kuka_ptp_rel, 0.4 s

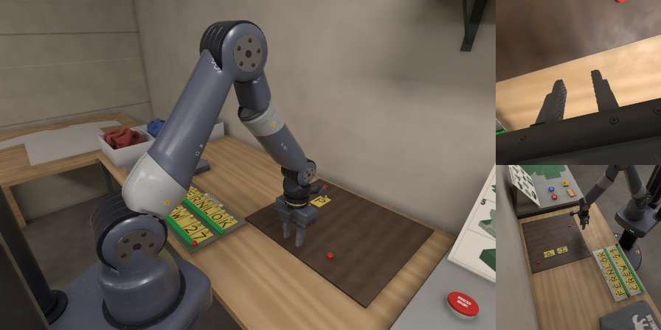R joints 31 44 99 0 37 -7, 413 -210 79, 0 0 -100, -41 -91 0, 36. Torso joints 549. Base. Camera -200 -370 625, 80 40 -45, 44 -90 -1

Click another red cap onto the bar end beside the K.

PTP_REL {A1 6.57, A2 8.55, A3 -15.42, A4 0.05, A5 6.85, A6 -6.62}
